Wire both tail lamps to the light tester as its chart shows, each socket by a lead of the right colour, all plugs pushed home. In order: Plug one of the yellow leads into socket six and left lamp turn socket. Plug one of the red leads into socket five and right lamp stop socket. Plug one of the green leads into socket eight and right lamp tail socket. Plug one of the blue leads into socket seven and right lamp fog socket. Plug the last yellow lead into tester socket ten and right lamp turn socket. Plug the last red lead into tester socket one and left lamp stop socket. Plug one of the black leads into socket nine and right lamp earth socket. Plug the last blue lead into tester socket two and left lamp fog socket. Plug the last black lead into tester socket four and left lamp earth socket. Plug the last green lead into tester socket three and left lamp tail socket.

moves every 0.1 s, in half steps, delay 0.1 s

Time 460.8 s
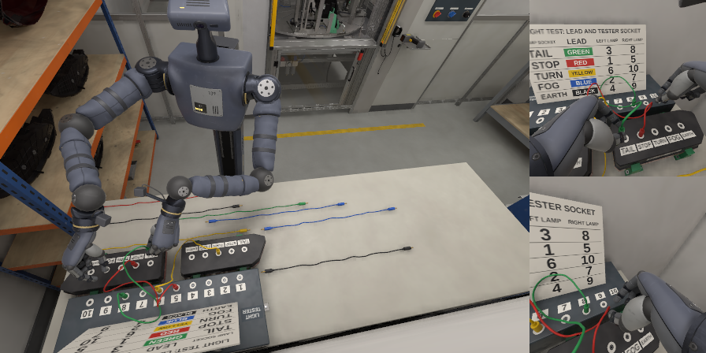C553 R394682295526592472445490417007t515531624i515562626m506543574r490540566l479539560e353642399 L422687313442580485474499597001t513465624i516443626m506455563r490457556l478458551e510681381

R461490534511490530500 L489526488t502484495i502516494
R464494531511490528500 L491528490t502489497i502511497
R474494522509492521500 L494530493t502491498i502509497
R483498514507496513500 L497528497m500500501l501500501
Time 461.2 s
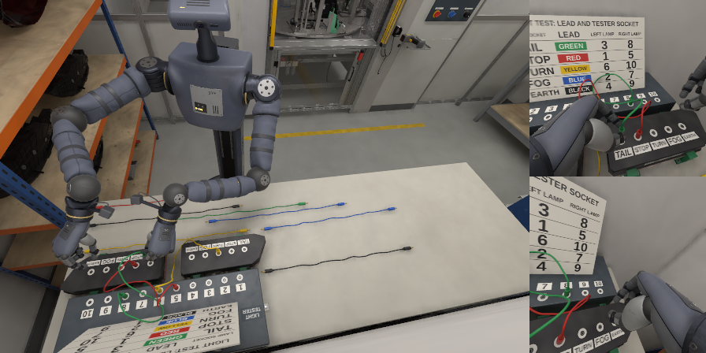C553 R385680302507598480454486412007t515531624i515562626m506543574r490540566l479539560e349637402 L419693310442580485474500597001t513465625i516443626m506455563r490457556l478458551e507681382

R493498506 L500520498t502490497
L500510500i501509497
hold
R500500500 L500502500
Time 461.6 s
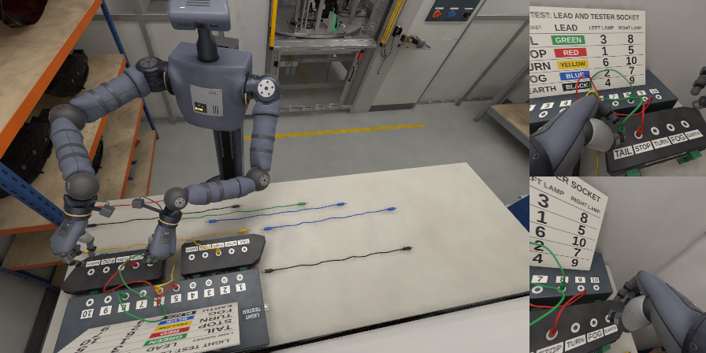C553 R383680303504598483456486411007t515531624i515562626m506543574r490540566l479539560e348636402 L419696310442580485474500597001t513465625i516443626m506455563r490457556l478458551e506683383

hold
hold
L502504500
L502508500
L502510500
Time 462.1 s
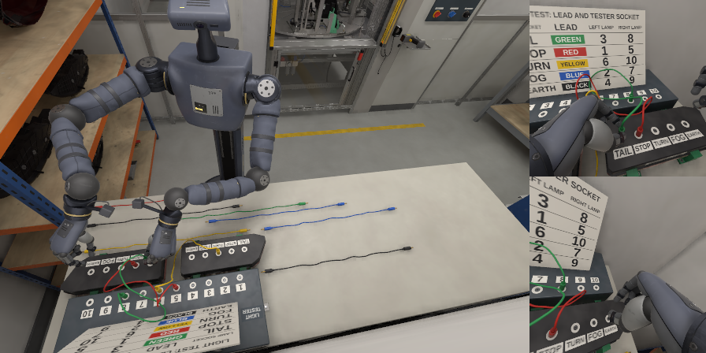C553 R383680303504598483456486411007t515531624i515562626m506543574r490540566l479539560e348636402 L419697310442580485474500597001t513465625i516443626m506455563r490457556l478458551e506683383

L502512500
L502512500
L500508500
L500504500
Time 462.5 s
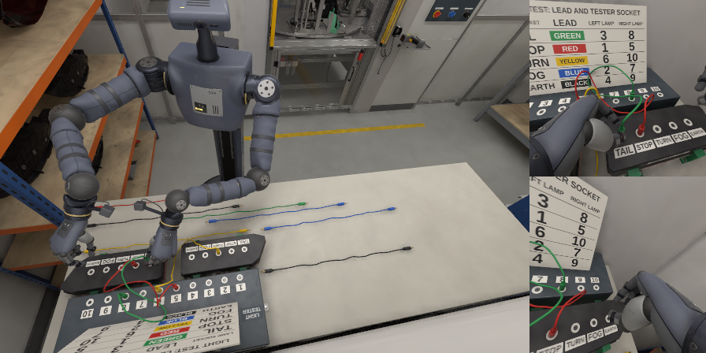C553 R383680303504598483456486411007t515531624i515562626m506543574r490540566l479539560e348636402 L419699310442580485474500597001t514465625i516443626m506455563r490457556l478458551e507684384

hold
hold
L500506500t503486496i502513496r499500501l500501500
L500508500t503479492i503520491m500501501l500501501
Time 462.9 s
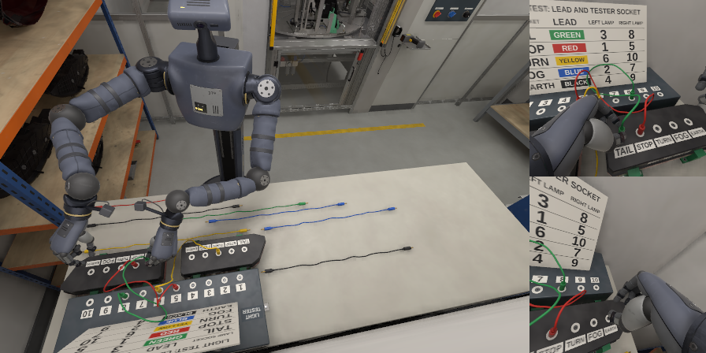C553 R383680304504598483456486411007t515531624i515562626m506543574r490540566l479539560e348636402 L419700310442580485474500597001t514465625i516443626m506455563r490457556l478458551e506684384

L500510500t504470486i505529485
L500512500t504467484i507532483m500500499l501500500
Lt505464482i508535480r500500499
L500510500l500499499
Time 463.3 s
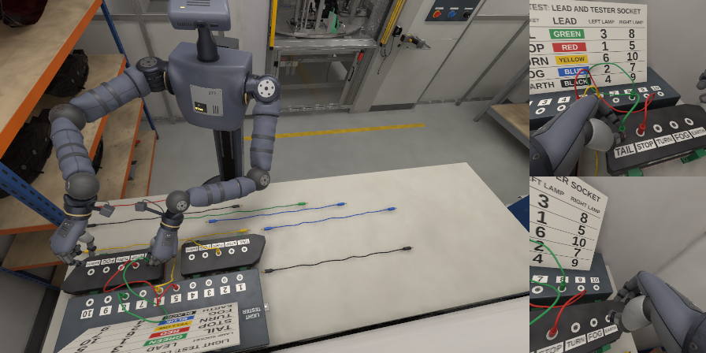C553 R383680304504598483456486411007t515531624i515562626m506543574r490540566l479539560e348636402 L419700310442580484474500597000t515464624i516443626m506456564r489457557l478459552e507684384

hold
hold
L498508500
L498512500
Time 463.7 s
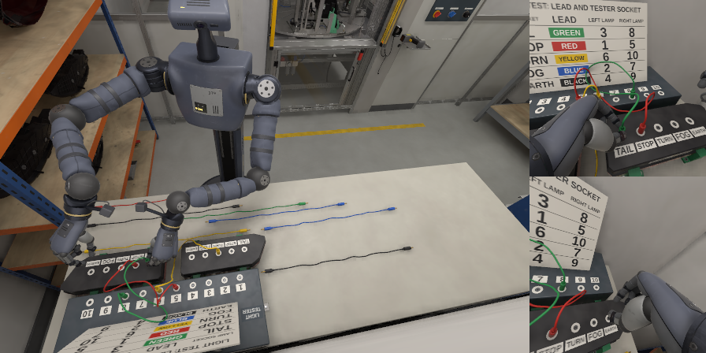C553 R383680304504598483456486411007t515531624i515562626m506543574r490540566l479539560e348636402 L419701310442580484474500597000t515464624i516444626m506455563r490457556l478458551e507685385

L500518500
L500524500
L500530500
L498534500502500500500
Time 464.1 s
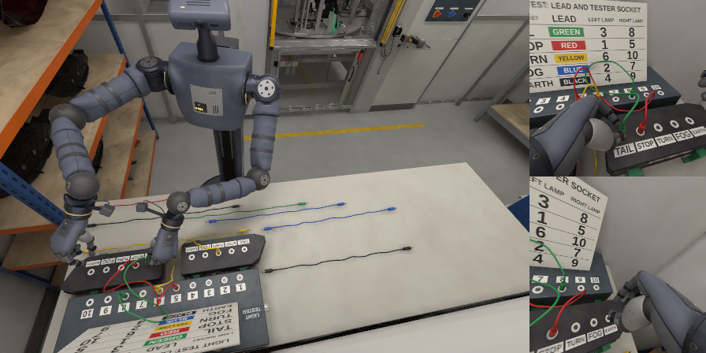C553 R383680304504598483456486411007t515531624i515562626m506543574r490540566l479539560e348636402 L419702310441579484474500597000t516464624i516444626m506455563r490457556l478458551e507685385

L498536500t502465482
L498532500t503464482e502502501
hold
hold
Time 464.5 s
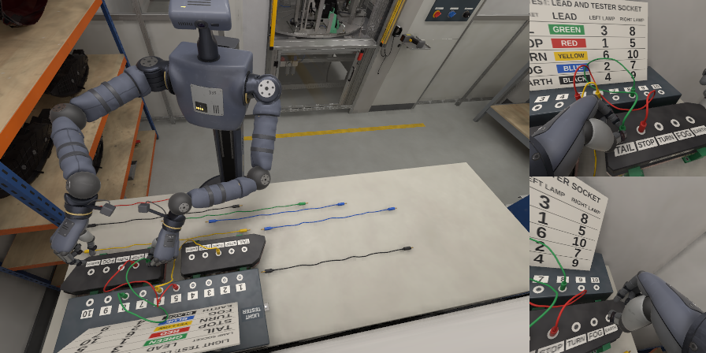C553 R383679304504598482456486411007t515531624i515562626m506543574r490540566l479539560e348636402 L419703310440578483474501597000t516464624i516444626m506455563r490457556l478458551e507685385

L498526500
L500520500503500497500t502472488i505527487
L500510500502500500500t501490497i502510497
L500500502500500500500t500501500i500499500
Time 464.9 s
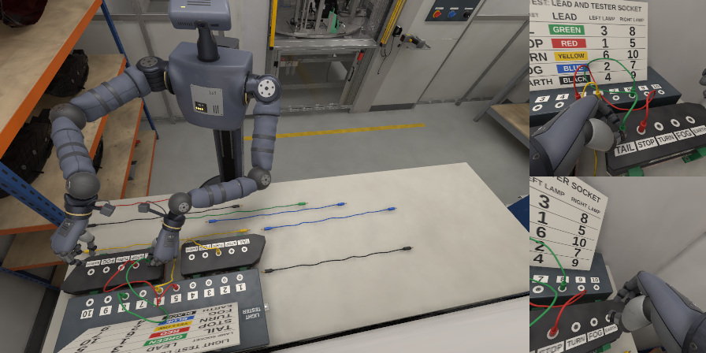C553 R383680304504598483456486411007t515531624i515562626m506543574r490540566l479539560e348636402 L419703310440579483474501597000t516464624i516444626m506455563r490457556l478458551e508685385

L500496502t500502500i499498500
L500492500t500503499i499498499
L502486501t500504499i499497499
L505480503t500503500
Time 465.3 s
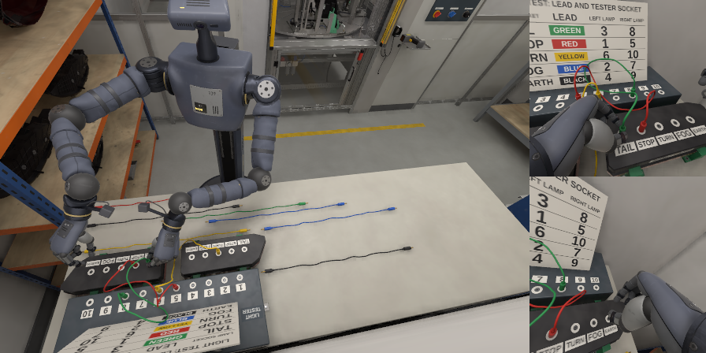C553 R383680303504598483456486411007t515531624i515562626m506543574r490540566l479539560e348636402 L420703310441579483474501597004t516467624i516441626m506455563r490457556l478458551e508686385

R500500502500500502500 L513472503m500500501
R503500503501500504500 L519462504500500498500t499500500m500500502r500500503l500500503
R507500511504500509500 L527460502499502494500t499499500m500501507r500500504l501502505
R506500519508500517500 L534464498499502488500m500501505r501504505l501503506
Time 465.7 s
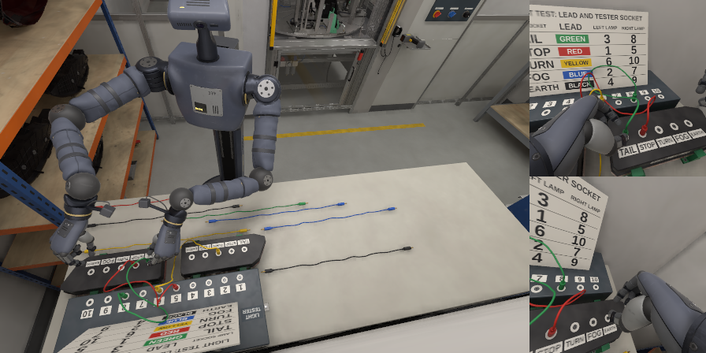C553 R383680304502599483456486411007t515531624i515562626m506543574r490540566l479539560e348636402 L422696311441579483474501597008t516469624i515438625m507455564r490457557l478458552e510684384

R510500526514498524500 L540470495500504484500m500502505r500502505l501502504
R511500530517498529500e519476483 L541478492499506480500m500501504r500500503e526472478
R511500530515500527500 L547482489498506476500r500499503l500500502
R510500526512500524500 L554482485500508471500m500500502r500500502
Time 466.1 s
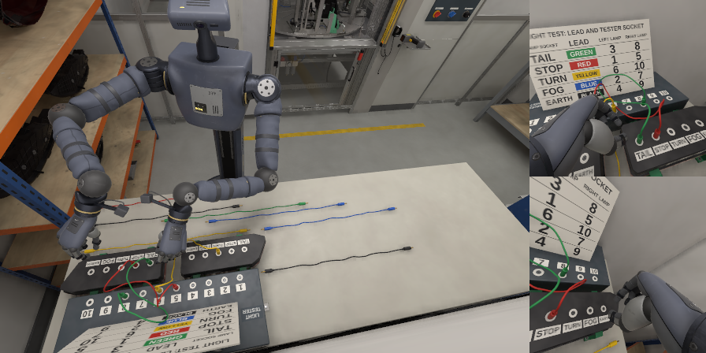C553 R384680309486599492459487410007t515531624i515562626m506543574r490540566l479539560e351633400 L431690310450585484477505597006t515469624i515438625m507458571r490459563l478461558e515680380

R509500521510500518500 L558482486501508469500m500499502
R506500515507500515500 L562482486501508467500r500501501
R505500513507500511500 L566482485498510466500
R505500511507500511500 L566480485498510466500m499500501r500500501l501500500
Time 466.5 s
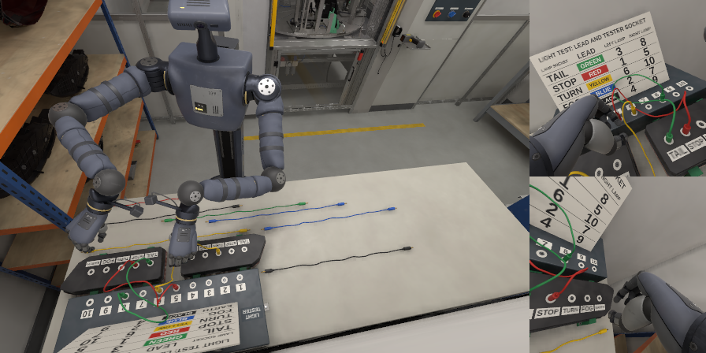C553 R386680314472596499461488409007t515531624i515562626m506543574r490540566l479539560e354630397 L444686307470594486485510598006t515469624i515438625m507457573r490460565l478461559e521673376

R505500511507500511500 L566480485500508465500e531460485
R505500511507500511500 L566482485500508465500
R505502513505500511500 L564484485498508466500
R505502511504500509500 L557486487499508469500
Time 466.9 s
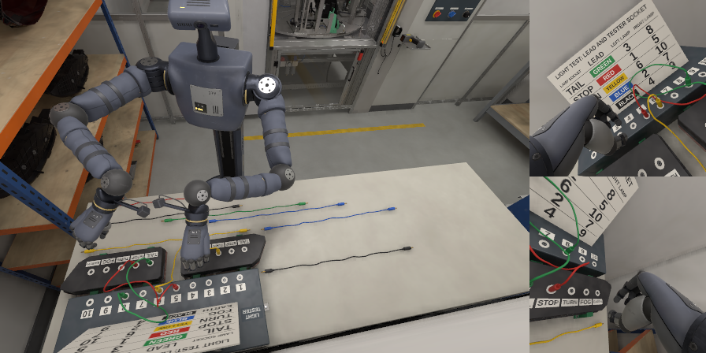C553 R386680317464593504462489408007t515531624i515562626m506543574r490540566l479539560e356629396 L460682303495599486495514599006t515469624i515438625m506457574r490460566l479461559e528665373

R502500508504500507500 L543488490499506478500
R501500506 L530492495499504486500
R501500504502500501500 L514498499500502492500
L502500500
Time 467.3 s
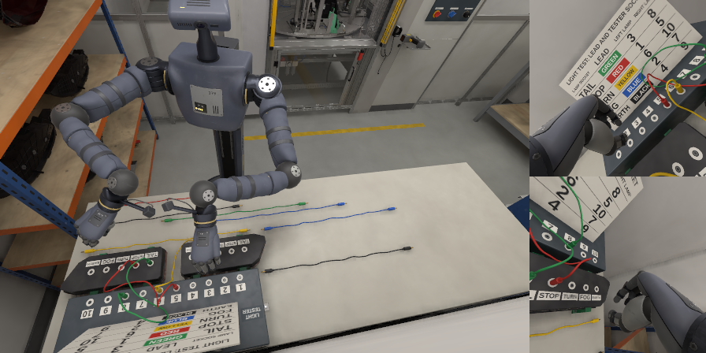C553 R387680319459591506462489408007t515531624i515562626m506543574r490540566l479539560e357629395 L471680301512598485502515599006t515469624i515438625m506457574r490460566l479461559e532661372

hold
hold
hold
R500500500 B496500507
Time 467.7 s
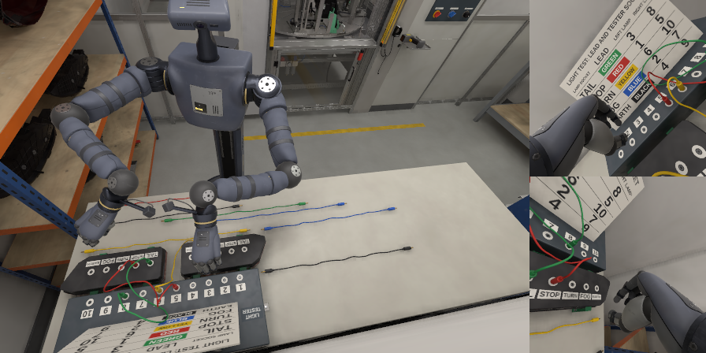C553 R387680319459591507462490408007t515531624i515562626m506543574r490540566l479539560e358629395 L471680301513598485503515599006t515469624i515438625m506457574r490460566l479461559e532661372

B489500521
R502498501 L505498503 B481499536
R507494504 B473499549
R510494506 L508496506 B468498559
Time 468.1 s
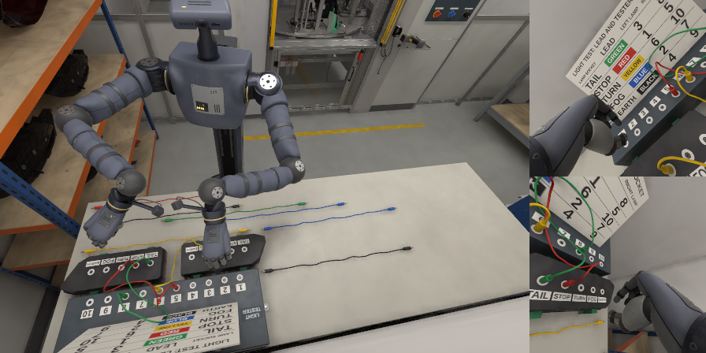C553 R396681319459591505468490406007t515531624i515562626m506543574r490540566l479539560e363629393 L481681305514598486497514599006t515469624i515438625m506457574r490460566l479461559e538661381

L503496505 B464498567
R502500501 B461497570
L499500502 B460497571
B462498569
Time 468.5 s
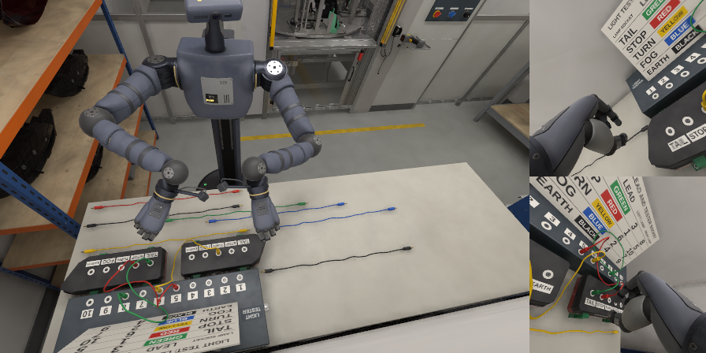C553 R430680325458591496487490401007t515531624i515562626m506543574r490540566l479539560e382629391 L516680329516598489478515596006t515469624i515438625m506457574r490460566l479461559e556661414

B464498563
B468498557
L497500497 B475499547
R497502497 B482499532
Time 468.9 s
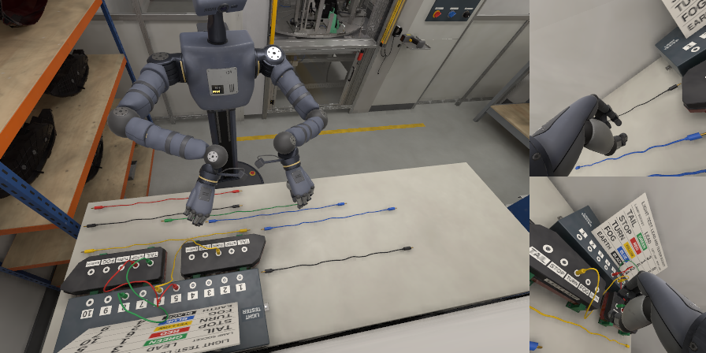C553 R461680339460591488507490401007t515531624i515562626m506543574r490540566l479539560e401629393 L545680360518598492459515590006t515469624i515438625m506457574r490460566l479461559e567661450

R495502495 L496502493 B489499519
hold
R495502495 L495502495
hold
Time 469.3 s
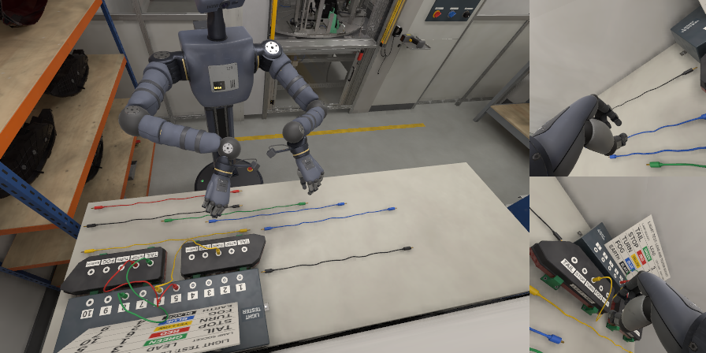C553 R470680345461591485514489401007t515531624i515562626m506543574r490540566l479539560e407629395 L552680371519598493453515587006t515469624i515438625m506457574r490460566l479461559e569661463

hold
hold
R499502506499500502500 L510502506501502496500 B500500500
R497510507499500506500 L520510506506502490500
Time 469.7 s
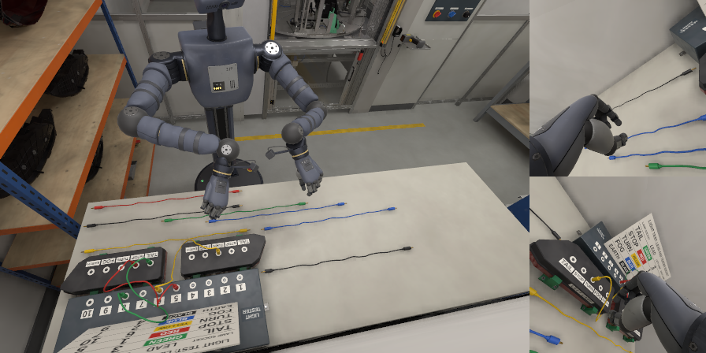C553 R469680344461591485513490401007t515531624i515562626m506543574r490540566l479539560e406629395 L552680370519598494453515587006t515469624i515438625m506457574r490460566l479461559e569661462

R498518511501500512500 L535518510510504483500
R498524517500500518500 L551524515511508477500
R499528521499500521500 L562528519514508472500
R497530523499500521500 L564530520516508470500
